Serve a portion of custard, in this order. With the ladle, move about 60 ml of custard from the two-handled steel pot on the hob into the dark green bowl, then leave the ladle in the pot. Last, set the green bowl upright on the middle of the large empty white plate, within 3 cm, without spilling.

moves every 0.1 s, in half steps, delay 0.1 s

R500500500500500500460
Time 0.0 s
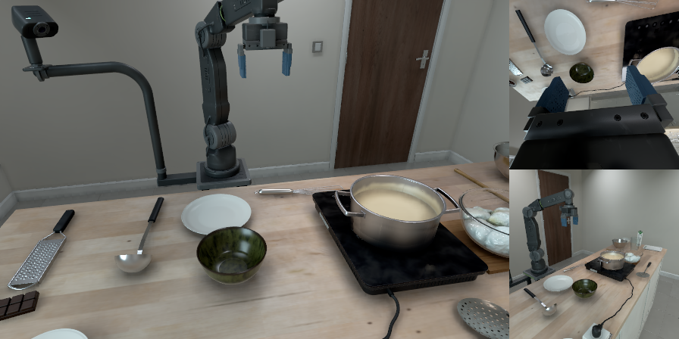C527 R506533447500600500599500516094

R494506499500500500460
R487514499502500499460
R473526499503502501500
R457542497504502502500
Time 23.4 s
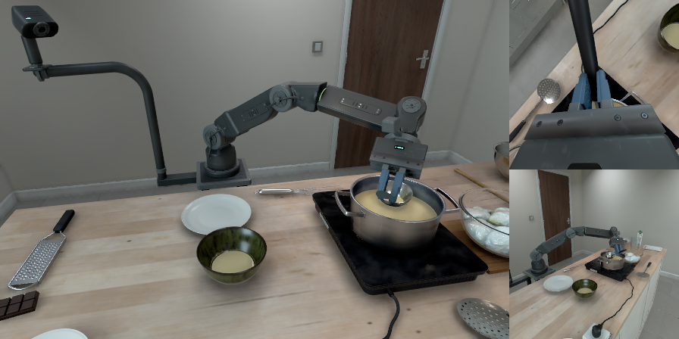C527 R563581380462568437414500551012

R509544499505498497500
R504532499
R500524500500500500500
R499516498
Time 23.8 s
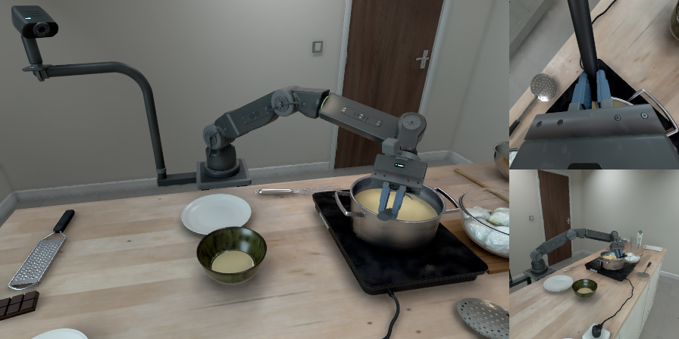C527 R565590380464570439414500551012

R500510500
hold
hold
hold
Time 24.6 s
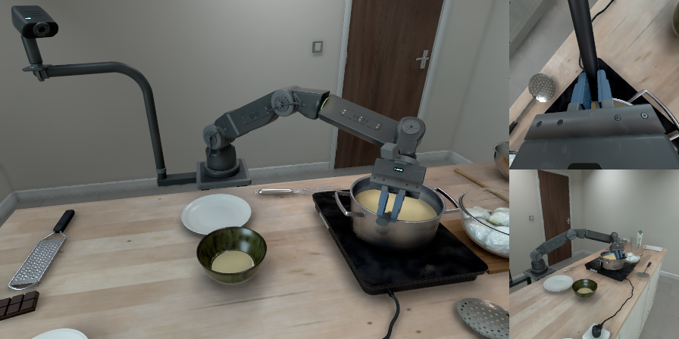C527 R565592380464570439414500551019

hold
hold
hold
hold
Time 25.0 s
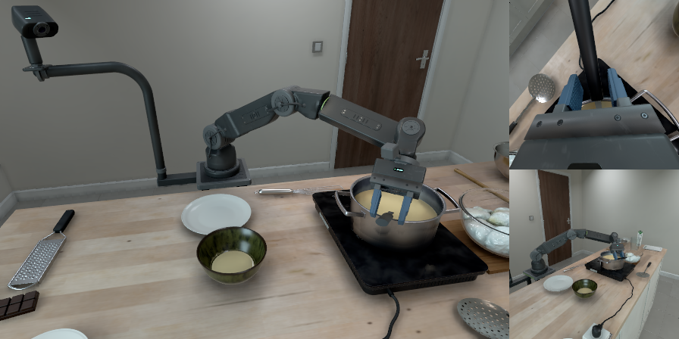C527 R565592380464570438414500551042

hold
hold
R503494505
R507486510
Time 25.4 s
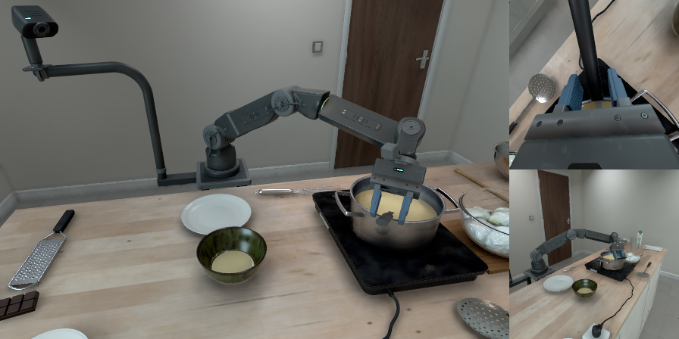C527 R565592380464570438414500551042

R512476521
R512468528503500501500
R499464527507500500500
R477464520513500498500
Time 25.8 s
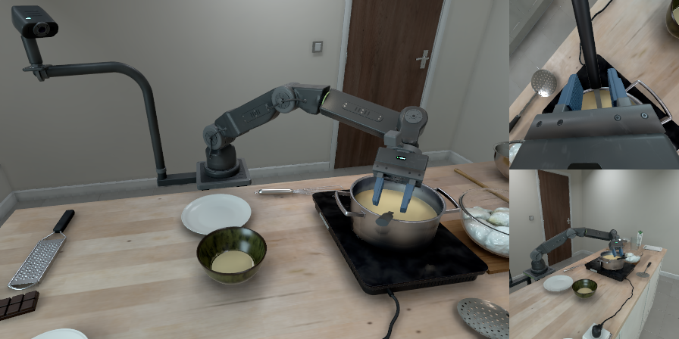C527 R567586385464571439414499551042

R449470510521500498500
R422476499527498497500
R402482491533498495500
R396486488535498495500
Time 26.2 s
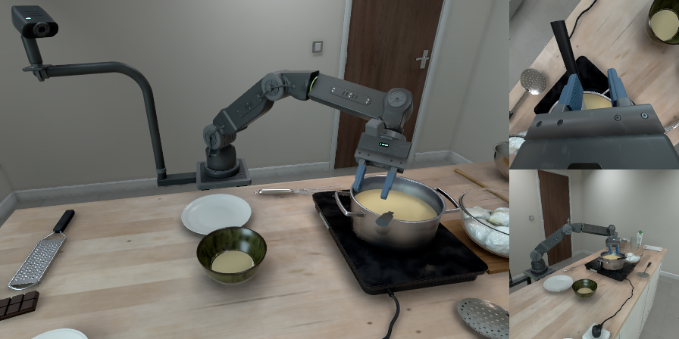C527 R554580386466580451413493549042

R397496487537498497500
R401506489534498497500
R412522491531498496500
R422540492529500497500
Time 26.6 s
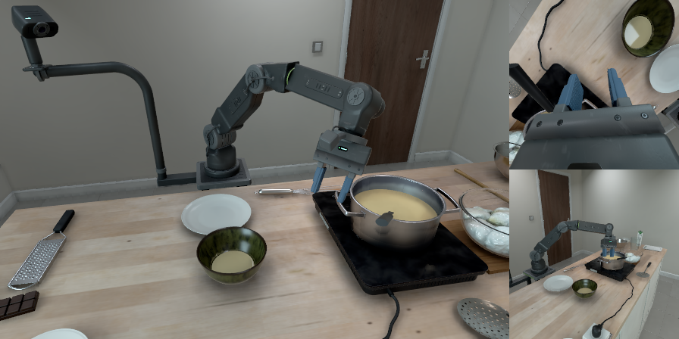C527 R532580383469591473412483545042

R432558492529500497500
R438568494528498498500
R440572492525498498500
R441570494525500498500
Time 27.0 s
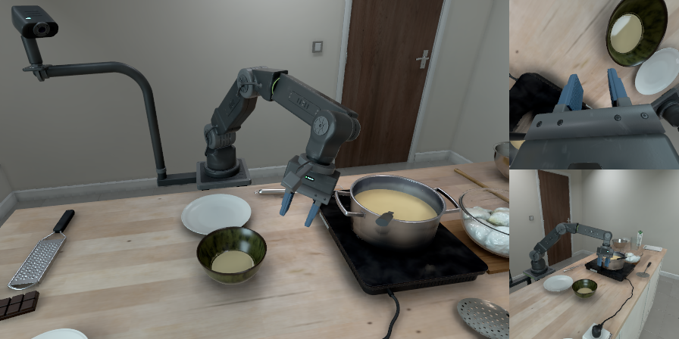C527 R518593381471595493411476539042

R446564495522500497500
R453552495519498497500
R466538496513498498500
R482524498509500499500
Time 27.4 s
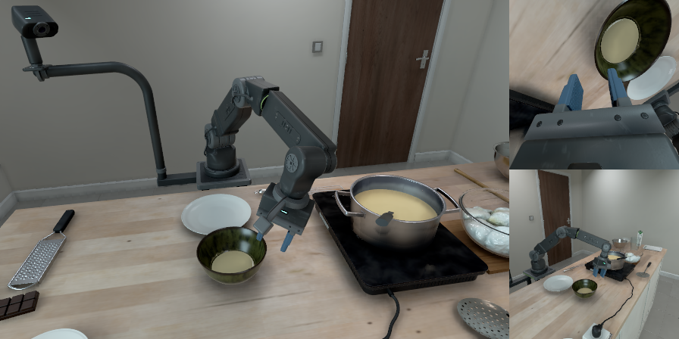C527 R507605380473596508410472534042

R493510500
R497502499
hold
hold
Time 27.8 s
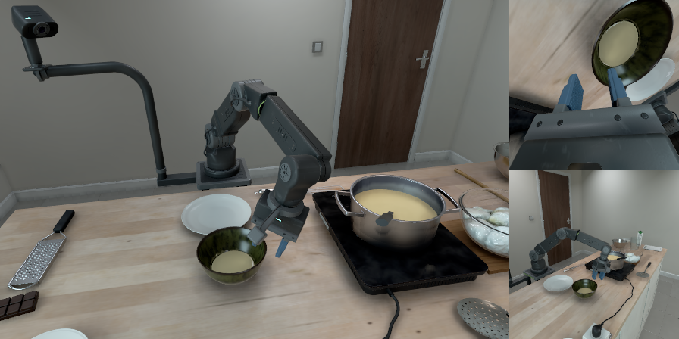C527 R505607380473596510410471534042

R497510502
R494522502
R488536503
R484548506
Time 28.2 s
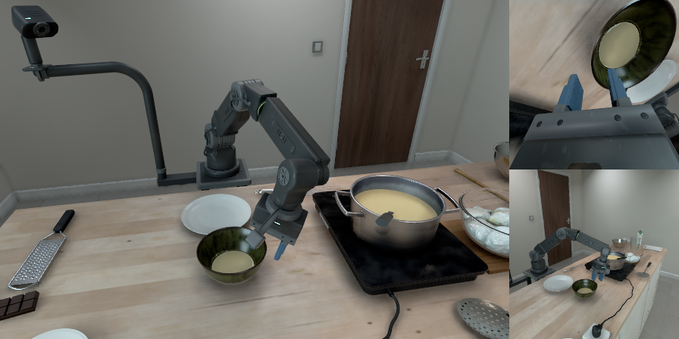C527 R504611380473596510410471534042

R484550506
R488542503
R492530503
R495518503
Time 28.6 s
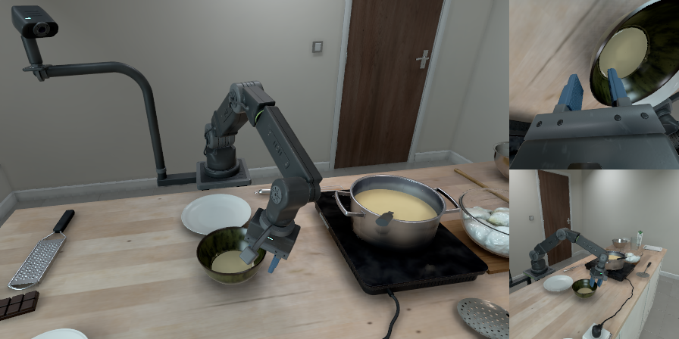C527 R501620381473596510410471534042

hold
hold
hold
R500500500501500502460
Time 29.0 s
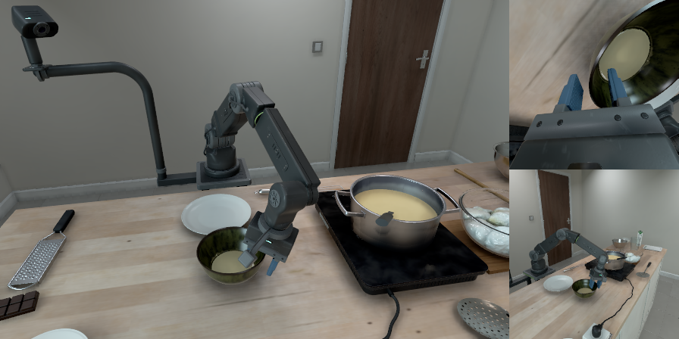C527 R501622382473596510410471534042

R500500500501500502460
R502500499500500500460
hold
R500500500500500500461
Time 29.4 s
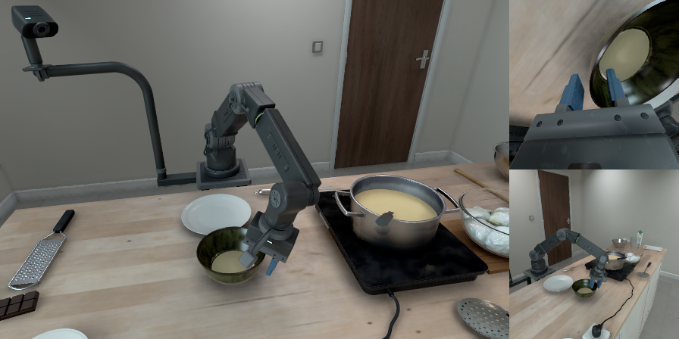C527 R501622381473596510411471534034

hold
hold
hold
hold
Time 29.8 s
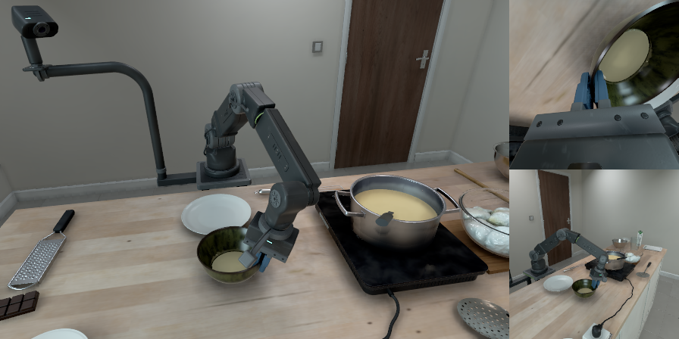C527 R501622381472596510411471534007

hold
hold
hold
R501496502
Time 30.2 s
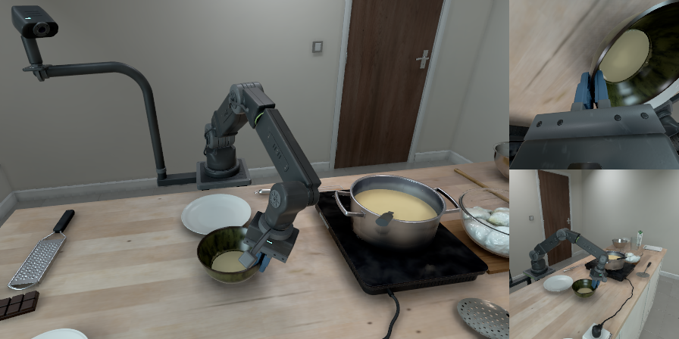C527 R501622381473596510410471533007

R499490503
R497478507
R496464512
R493458526
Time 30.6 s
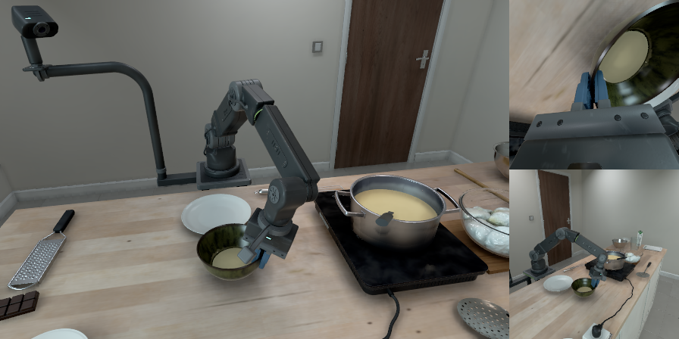C527 R501619383473596510410472534007

R489454541
R482464560
R478476575
R475488589
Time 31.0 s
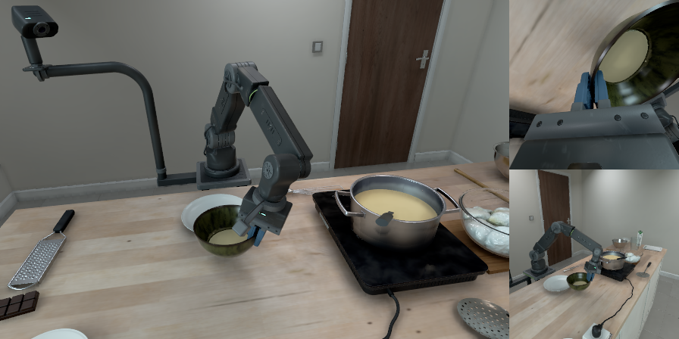C527 R498612393473596510410472534007

R473492595
R472496598
R474498597502500503500
R476502593
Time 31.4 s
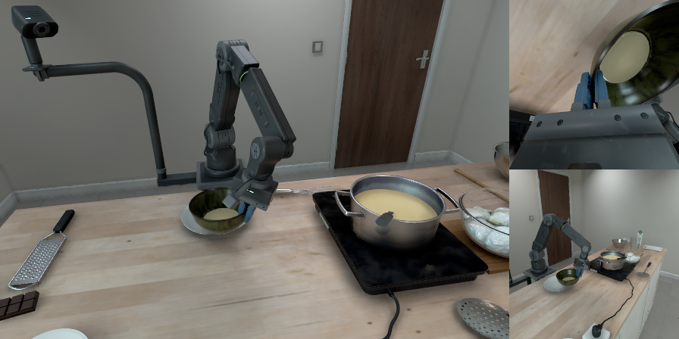C527 R492611413473596510410472534007

R477506585
R481510568
R486512551
R492512532
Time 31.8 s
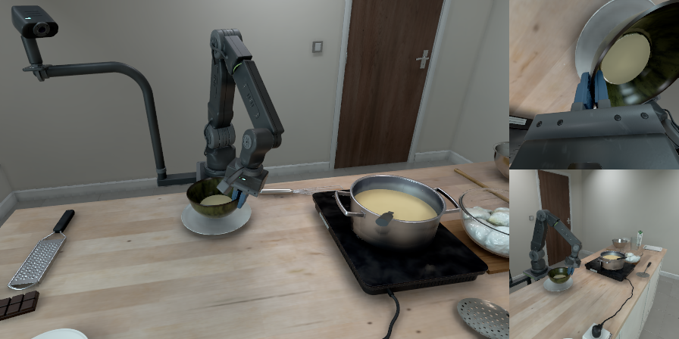C527 R487613430473596510410471534007

R495508518
R497504507
hold
hold
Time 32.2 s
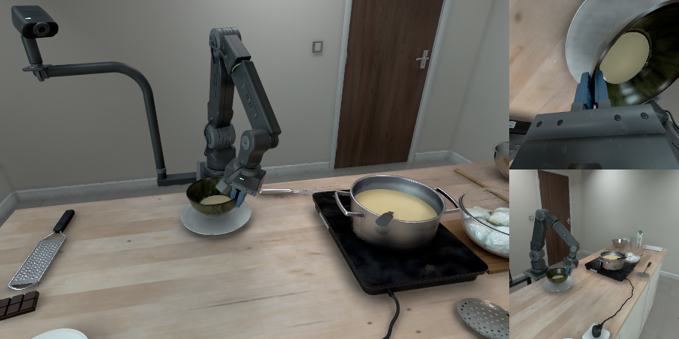C527 R486615433473596510410471534007

R500496500
hold
R500500500
R500504500
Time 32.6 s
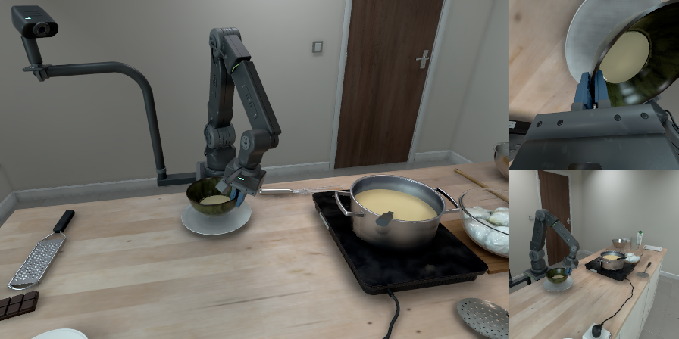C527 R486615433473596510410471534007

R500510500
R500514500
R500516500
R500516500
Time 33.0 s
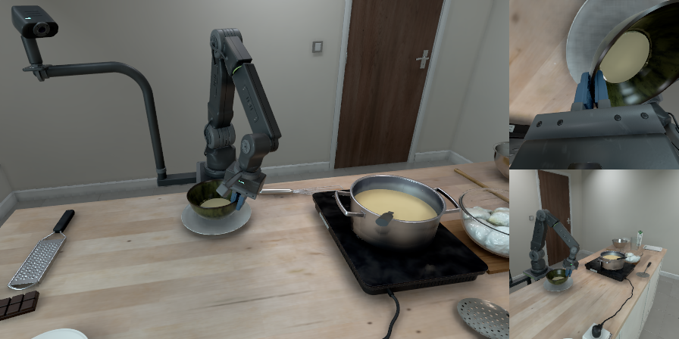C527 R486618433473596510410471534007

R500512500
R500506500
hold
hold
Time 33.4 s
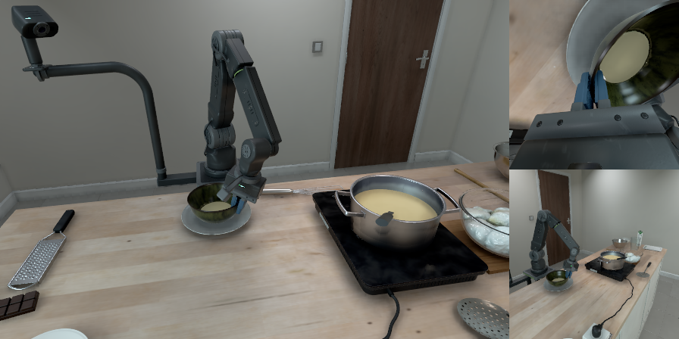C527 R486620433473596510410471534007

R498502501500500500529
hold
hold
hold
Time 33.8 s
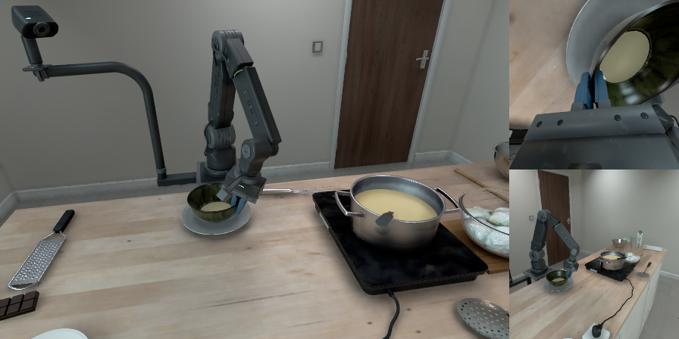C527 R486620433473596511410471533011

hold
hold
hold
hold
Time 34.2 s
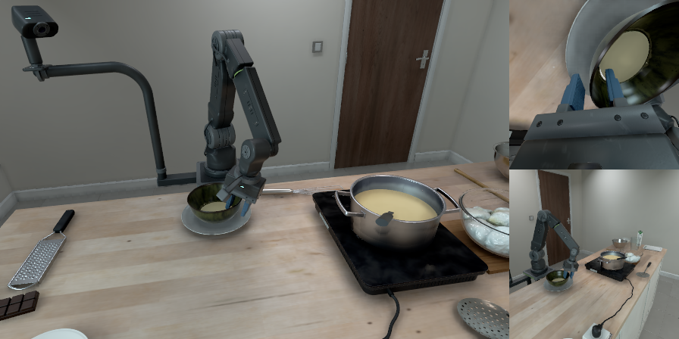C527 R486620433473596510410471533036

hold
hold
R502494499500500500540
R506484498500500500540
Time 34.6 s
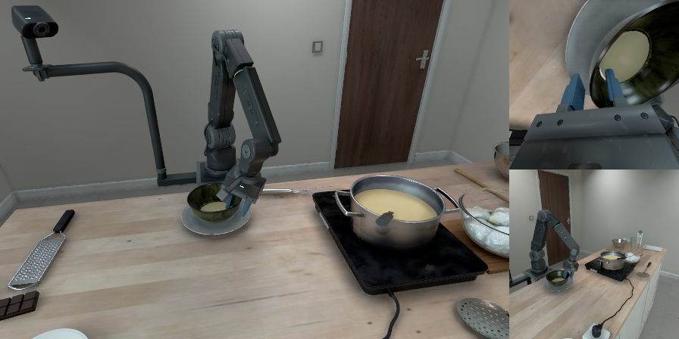C527 R486620433473596510410471534036

R509472496500500500540
R511460495500500500540
R511446495500500500540
R511434498500500500537
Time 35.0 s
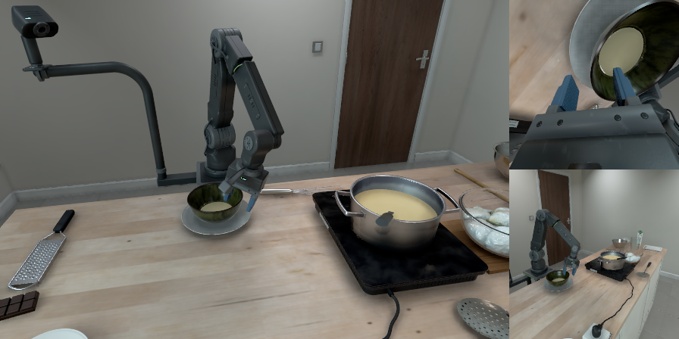C527 R488613432472596510411471534062

R508424497
R505422497
R502428499
R500438500
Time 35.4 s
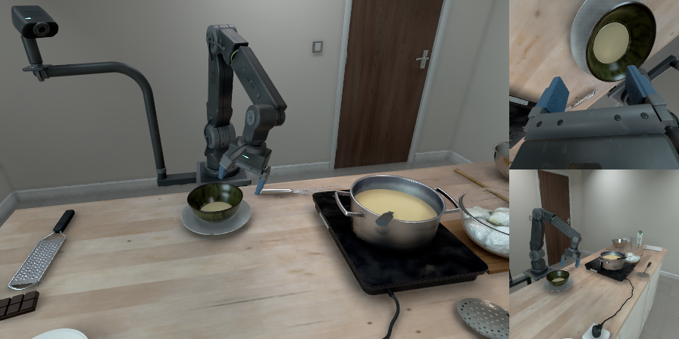C527 R489597432473596510410471534094

R500456500
R500472500
R500486500
hold
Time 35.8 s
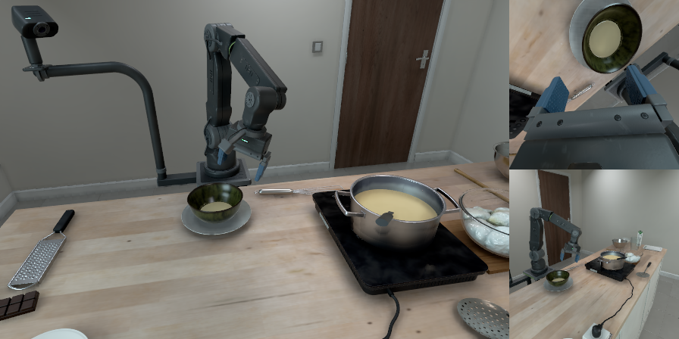C527 R489588432473596510410471534094

hold
hold
hold
hold
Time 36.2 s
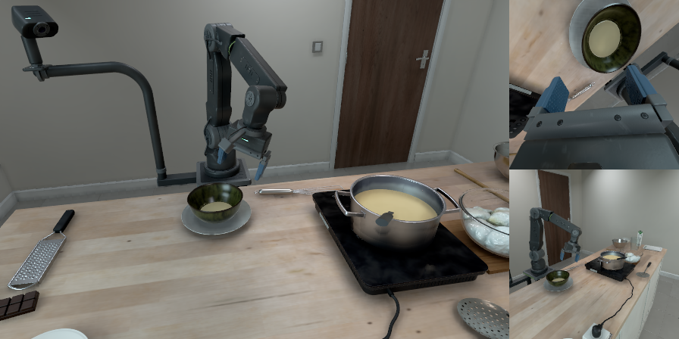C527 R489588432473596510411471534094

hold
hold
hold
hold
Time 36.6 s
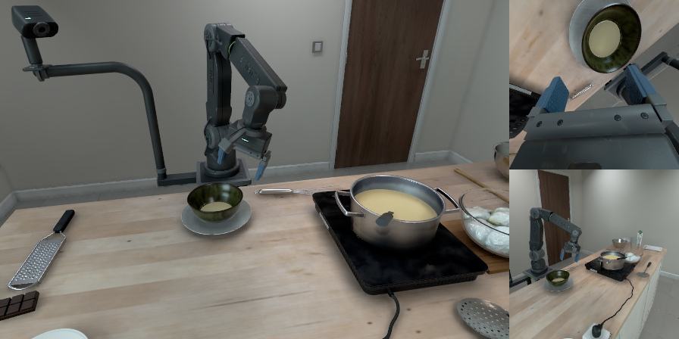C527 R489588432472596510411471534094

hold
hold
hold
hold
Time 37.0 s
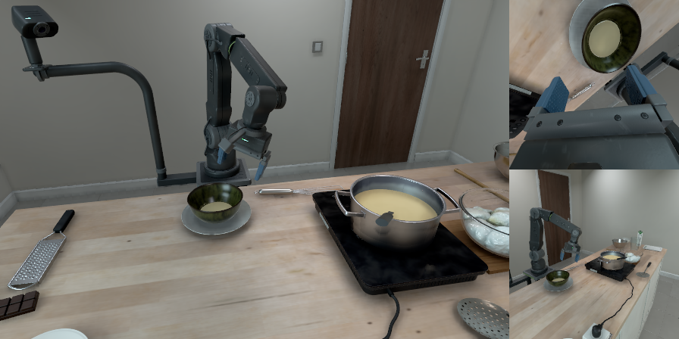C527 R489588432472596510411471534094

hold
hold
hold
hold
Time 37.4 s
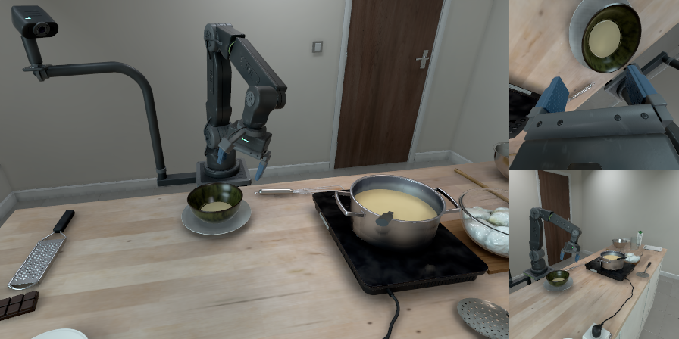C527 R489588432472596510411471534094

done
